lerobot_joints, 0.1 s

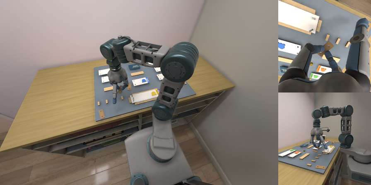R joints 22 -65 -5 110 1 75 -22, 434 143 1059, 1 0 -100, 44 90 1, 7, tips 0 -13 158, 116 0 145, 0 13 158, -112 0 148. Torso joints 582. Base. Head -17 53. Camera 11 142 1545, 58 -17 -80, -29 -96 0
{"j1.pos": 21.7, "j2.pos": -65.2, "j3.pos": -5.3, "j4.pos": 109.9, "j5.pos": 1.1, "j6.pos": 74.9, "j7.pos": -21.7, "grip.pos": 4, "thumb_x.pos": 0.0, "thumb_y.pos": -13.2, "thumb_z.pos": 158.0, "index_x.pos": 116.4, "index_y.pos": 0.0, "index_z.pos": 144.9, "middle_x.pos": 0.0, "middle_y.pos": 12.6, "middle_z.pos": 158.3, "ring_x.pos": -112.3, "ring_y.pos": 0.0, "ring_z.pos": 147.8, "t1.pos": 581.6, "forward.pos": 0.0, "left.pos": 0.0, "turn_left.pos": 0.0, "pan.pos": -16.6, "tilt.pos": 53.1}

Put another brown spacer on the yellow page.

{"j1.pos": 27.5, "j2.pos": -70.9, "j3.pos": -13.8, "j4.pos": 118.5, "j5.pos": 0.0, "j6.pos": 75.4, "j7.pos": -37.6, "grip.pos": 0, "thumb_x.pos": 0.0, "thumb_y.pos": -8.2, "thumb_z.pos": 155.7, "index_x.pos": 116.9, "index_y.pos": 0.0, "index_z.pos": 145.0, "middle_x.pos": 0.0, "middle_y.pos": 6.2, "middle_z.pos": 155.0, "ring_x.pos": -113.2, "ring_y.pos": 0.0, "ring_z.pos": 146.9, "t1.pos": 581.6, "forward.pos": 0.0, "left.pos": 0.0, "turn_left.pos": 0.0, "pan.pos": -16.6, "tilt.pos": 53.1}
